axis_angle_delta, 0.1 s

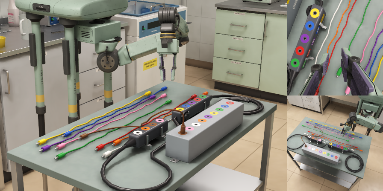R 698 -189 999, 18 -23 -96, -92 -39 -8, 26. Base. Camera 1705 -1760 1576, -55 77 -33, 81 59 1

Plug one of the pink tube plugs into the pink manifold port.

position: -3.4 4.3 -0.4; rotation: 0.72 0.23 -0.66 9.9
base: 0.0 0.0 0.0
